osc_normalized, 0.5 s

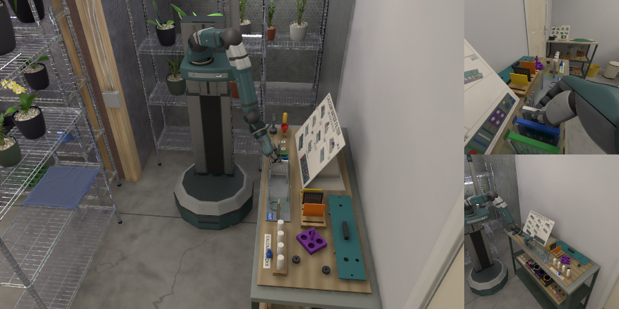R 570 434 115, 2 64 -77, 100 -7 -3, 0, tips 15 36 124, 16 56 126, 7 44 68. Base. Camera 1908 385 1236, -77 -10 -63, -10 99 -3

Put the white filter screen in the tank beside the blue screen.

[0.002, -0.001, -0.012, 0.000, 0.000, 0.000, 0.89, -0.006, -0.053, 0.008, -0.006, 0.053, 0.009, 0.000, 0.000, 0.000, 0.000, 0.000, 0.000]
